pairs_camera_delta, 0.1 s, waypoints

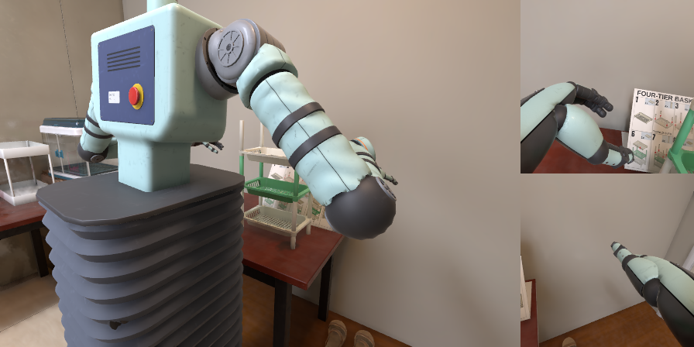R 318 42 766, -3 61 79, 98 -12 13, 24, tips 47 87 63, 22 118 84, 4 129 85. L -189 -110 1135, 83 56 8, -16 37 -92, 55, tips 12 -6 105, 20 -73 106, 6 -74 105. Base. Camera 1109, 2 -97 -24

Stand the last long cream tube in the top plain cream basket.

R: position x=-4 y=-2 z=+1 rotation rx=-0.1 ry=+0.1 rz=-0.2 grip=+1 thumb thumb_x=+0 thumb_y=+0 thumb_z=-1 index index_x=+0 index_y=+3 index_z=-4 | L: position x=-4 y=+1 z=+2 rotation rx=-0.2 ry=+0.1 rz=-0.4 grip=+1 thumb thumb_x=+0 thumb_y=+0 thumb_z=+0 index index_x=+0 index_y=+0 index_z=+0 middle middle_x=+0 middle_y=+0 middle_z=+0 | base forward=-6 left=+149 turn_left=-11.1
